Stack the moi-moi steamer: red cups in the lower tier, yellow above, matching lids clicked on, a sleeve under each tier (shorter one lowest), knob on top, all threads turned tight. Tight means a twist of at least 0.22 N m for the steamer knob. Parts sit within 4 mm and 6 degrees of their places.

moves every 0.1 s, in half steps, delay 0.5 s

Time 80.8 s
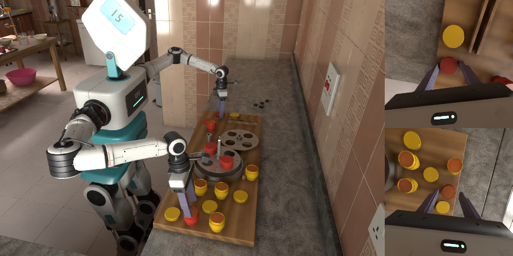C531 R498687421517598496478500402066e416614396 L540703621500600501512501401068e474621653

L500500500500500500490
L500500500500500500490
L500498500500500500490
L500492500
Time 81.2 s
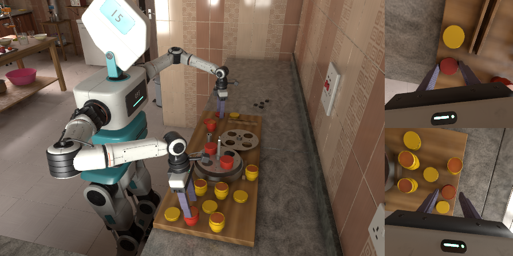C531 R498687421517598496478500403066e416614396 L540703621500600501513501401057e474621653

L500482498500502500500
L495468491500506500500
L491456479500510500500
L483448458500514500500
L476446436500516502500
L470452421500518502500
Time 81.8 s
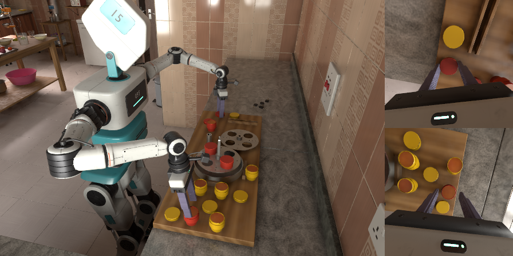C531 R498687421517598496478500403066e416614396 L541701621500600501513501401057e474621653

L469458409500520500500
L466470403500522500500
L464480404498522502500e532472468
L467496413498518502500e530474468
